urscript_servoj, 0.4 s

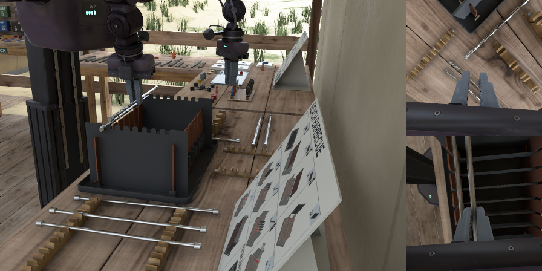R joints 92 32 -97 133 -71 1 77, 277 -24 187, -10 22 -97, 92 40 -1, 7. L joints 127 63 -133 126 -73 8 -148, 383 279 202, 0 0 -100, -90 43 0, 14. Torso joints 784. Base. Camera 1006 -745 457, -54 77 -34, 81 58 2
servoj([1.6129, 0.5665, -1.6950, 2.3259, -1.2378, 0.0137, 1.3407]) # right
rq_move(238) # right
servoj([2.2249, 1.1045, -2.3248, 2.1908, -1.2823, 0.1353, -2.5908]) # left
rq_move(222) # left
set_torso([0.784])
set_base([0.000, 0.000, 0.0000])

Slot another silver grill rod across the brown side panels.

servoj([1.5752, 0.5766, -1.7292, 2.3125, -1.2127, -0.0371, 1.2928]) # right
rq_move(254) # right
set_base([0.000, 0.000, 0.0001])
